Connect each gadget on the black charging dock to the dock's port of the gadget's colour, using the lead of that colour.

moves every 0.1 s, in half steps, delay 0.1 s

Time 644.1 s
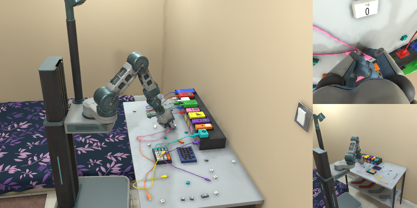C528 R530777696544585529571447546000t500521628i515500661m500481595r485500661e479655662

hold
hold
hold
hold
hold
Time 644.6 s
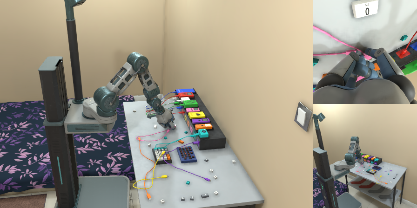C528 R530777696544585529571447546000t500521628i514500661m500481595r485500661e479655662

hold
hold
R499480498
R496460495
R485444491501502497500
R474436486
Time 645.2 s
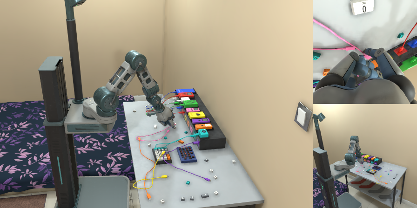C528 R529770695545584529571446546000t500521628i514500661m500481595r485500661e473650659

R467428480503502497500
R463422477504502494500
R462420475504504494500e403466445
R465418476504506494500e395474442
R467410475504510494500e391476444
